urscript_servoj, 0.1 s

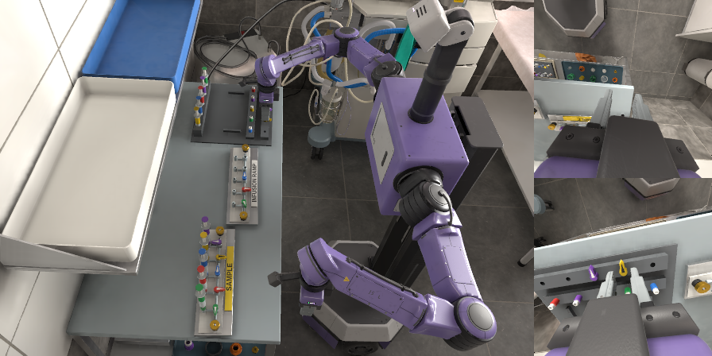R joints 61 73 116 111 -62 -111 -106, 459 -341 56, 0 1 -100, 3 100 1, 28. L joints 112 101 82 123 -39 -130 -118, 359 440 162, 0 0 -100, 12 99 0, 38. Torso joints 768. Camera 496 864 1159, -3 -63 -78, -100 0 4
servoj([1.0632, 1.2790, 2.0269, 1.9431, -1.0817, -1.9323, -1.8567]) # right
rq_move(178) # right
servoj([1.9522, 1.7630, 1.4332, 2.1399, -0.6831, -2.2686, -2.0541]) # left
rq_move(151) # left
set_torso([0.768])

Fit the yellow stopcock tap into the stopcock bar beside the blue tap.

servoj([1.0508, 1.2757, 2.0196, 1.9424, -1.1050, -1.9100, -1.8640]) # right
